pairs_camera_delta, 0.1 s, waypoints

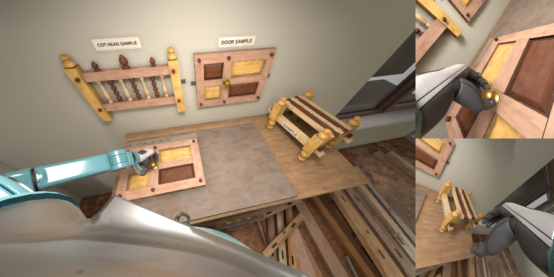R 549 23 353, 9 48 87, 41 -81 41, 58, tips 15 11 125, 21 84 126, 5 84 126. L -282 130 711, -1 64 77, -27 74 -62, 23, tips 17 -28 124, 23 -65 125, 7 -66 125. Base. Head 19 50. Camera 702, 0 -64 -77

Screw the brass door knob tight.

R: position x=+0 y=+0 z=+1 rotation rx=-0.1 ry=+0.1 rz=-0.1 grip=+1 thumb thumb_x=+0 thumb_y=+0 thumb_z=+0 index index_x=+0 index_y=+1 index_z=+0 middle middle_x=+0 middle_y=+0 middle_z=+0 | L: position x=+0 y=-1 z=+1 rotation rx=+0.0 ry=+10.3 rz=+12.3 grip=-14 thumb thumb_x=-3 thumb_y=-10 thumb_z=-2 index index_x=-1 index_y=+3 index_z=-1 middle middle_x=+0 middle_y=+6 middle_z=-2 | base forward=+0 left=+0 turn_left=+0.0 | head pan=-0.9 tilt=+0.1
